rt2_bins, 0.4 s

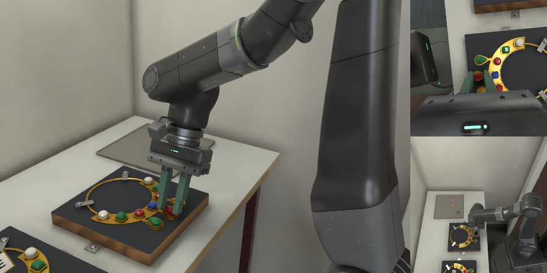R 409 -114 856, 5 34 -94, 99 -12 0, 24. Base. Camera 150 451 1286, 30 -86 -42, -94 -35 5

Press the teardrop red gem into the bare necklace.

0 127 128 117 128 128 128 255 128 128 128
